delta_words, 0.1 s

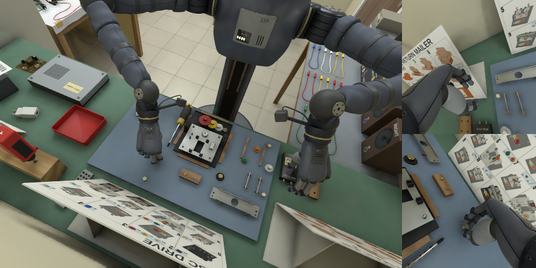R -80 675 332, 1 100 -5, 12 -5 -99, 4, tips 15 35 124, 24 54 125, 6 53 125, -10 41 57, -22 42 52. L 310 544 215, 1 100 0, 1 0 100, 34, tips 15 -22 124, 24 -71 126, 6 -72 126, -10 -40 66, -21 -39 59. Camera 708, 9 84 54, 99 -10 0

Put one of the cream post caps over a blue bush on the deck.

R right 7 up 27 away 3 tipaway 0 close 4t500507498i499496499m500497499r500502499l500500500 L right 0 close 1t500500500i500500500m500500500r500500500l500500499
